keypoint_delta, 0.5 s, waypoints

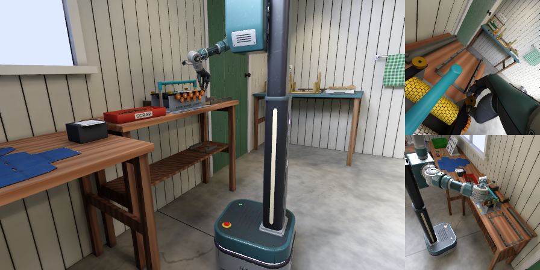R -1 68 1587, 0 100 0, 55 0 83, 16, tips 12 31 123, 26 60 125, 6 64 125, -10 43 56, -22 42 51. Base. Camera 1015, -1 25 97, 100 4 0

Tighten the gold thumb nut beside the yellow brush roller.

R501500500502500521502500479t508532486i496484494m500483492r500500500l501498502 B500500500
